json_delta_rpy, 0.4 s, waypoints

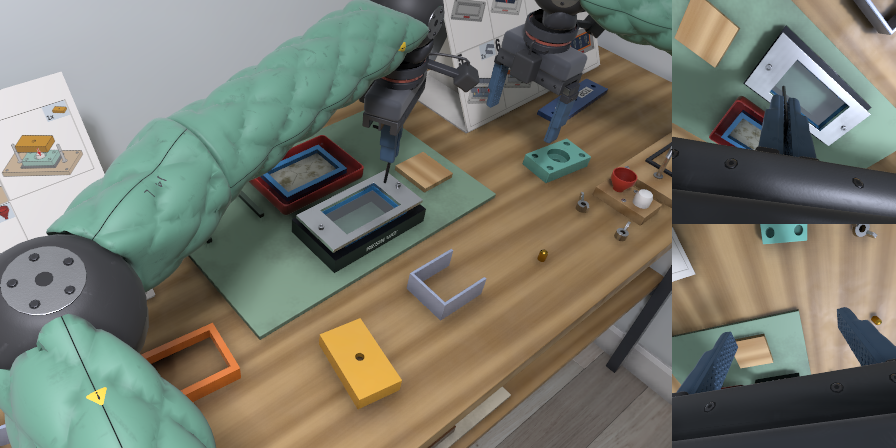R 718 -490 137, 0 0 -100, -100 -1 0, 100. L 773 -269 133, 1 -5 -100, -46 89 -5, 4. Base. Camera 302 246 667, 53 -48 -70, -63 -78 6

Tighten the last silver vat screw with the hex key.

{"right": {"position": {"x": 0.1, "y": -0.1, "z": -0.1}}, "left": {"position": {"x": -0.5, "y": -22.9, "z": 2.5}, "rotation": {"roll": 0.8, "pitch": 2.8, "yaw": 45.0}, "grip": 0.00}}
